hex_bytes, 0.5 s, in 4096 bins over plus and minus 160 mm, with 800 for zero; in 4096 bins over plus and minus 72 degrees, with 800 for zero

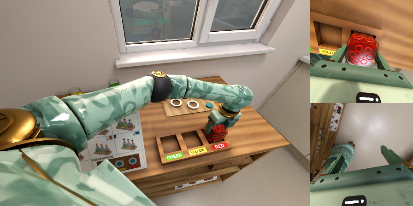R 534 407 -102, 0 100 0, 81 0 -59, 110. L 287 491 316, 1 100 0, 98 -1 21, 80. Base. Head 36 45. Camera 576, 0 71 71, 100 0 0

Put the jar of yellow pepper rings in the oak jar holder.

8008008008008008000007FC7FD810800800800262800800800800800
